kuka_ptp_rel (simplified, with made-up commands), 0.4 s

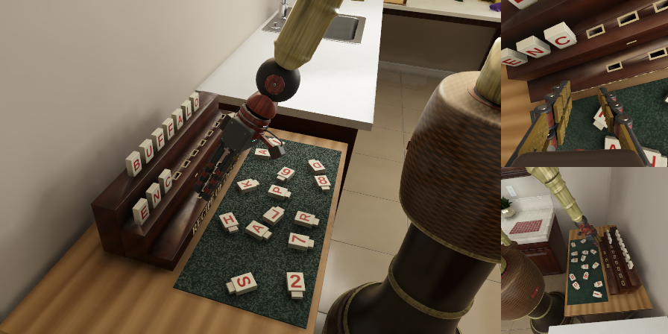R joints -47 34 33 91 26 -5 16, 499 489 117, 34 31 -89, 12 -95 -28, 41. Torso joints 413. Camera 76 970 645, 45 -67 -60, -81 -59 5

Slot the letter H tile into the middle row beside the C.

PTP_REL {A1 0.67, A2 17.65, A3 -33.63, A4 17.40, A5 1.92, A6 4.27, A7 1.58}
